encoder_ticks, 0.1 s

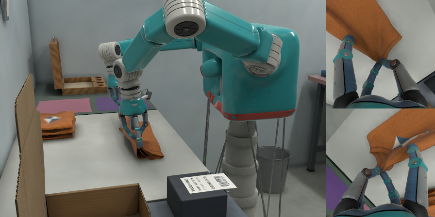R joints 80 36 -68 85 93 -97 48, 463 -120 95, -20 -2 -98, 94 28 -20, 0, tips 0 -6 124, 76 0 122, 0 8 123, -83 0 119. L joints 110 56 -119 109 -67 55 -115, 419 220 82, -10 -2 -99, -99 -11 10, 0, tips 0 7 124, 76 0 122, 0 -6 124, -75 0 122. Torso joints 386. Base. Camera 443 1283 484, -10 -95 -28, -99 10 0
2955,2454,1275,3010,3109,942,2592,0,0,-6,124,76,0,122,0,8,123,-83,0,119,3302,2684,691,3290,1285,2677,737,0,0,7,124,76,0,122,0,-6,124,-75,0,122,386,0,0,2048

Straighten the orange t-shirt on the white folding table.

2952,2435,1265,2973,3092,953,2559,0,0,24,99,76,0,122,0,-29,88,-85,0,117,3303,2670,673,3281,1281,2658,743,0,0,-24,100,75,0,122,0,33,86,-75,0,122,385,0,0,2048
